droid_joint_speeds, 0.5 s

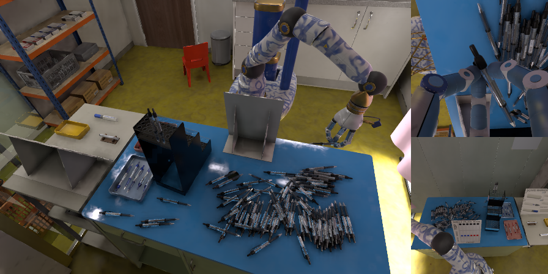R joints -49 31 16 86 -19 69 95, 340 406 142, 12 -13 -98, 90 -40 16, 7, tips 0 -7 147, 15 10 147, -8 3 146. Torso joints 465. Base. Camera 1076 251 858, -60 -33 -73, -41 91 -7

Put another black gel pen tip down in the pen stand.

[0.20, -0.11, 0.13, -0.19, -0.51, 0.54, -1.37, 1.00, 0.000, 0.000, 0.000, 0.000, 0.000, 0.000, 0.000, 0.000, 0.000, 0.000, 0.000, 0.000, 0.000]
